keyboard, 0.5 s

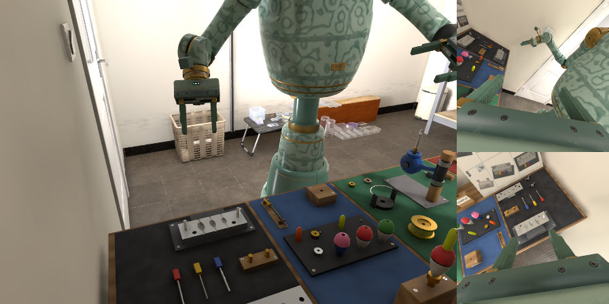R -75 284 667, 6 77 -64, -100 2 -7, 61. L 525 165 801, -98 20 -3, -12 -42 90, 110. Base. Camera 1337, -1 47 89, 100 1 0

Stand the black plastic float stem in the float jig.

R> d74 f53 s19 i20 q6 j4 x17
